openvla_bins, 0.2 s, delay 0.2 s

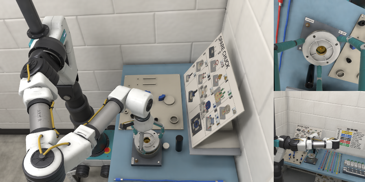R 42 218 1106, 10 62 78, 23 -77 59, 103, tips 0 -52 199, 53 30 200, -53 30 200. Base. Camera 1073, -9 -64 -76

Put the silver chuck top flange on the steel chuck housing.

129 131 131 128 128 128 129 128 128 128 128 128 128 128 127 128 128 128 128
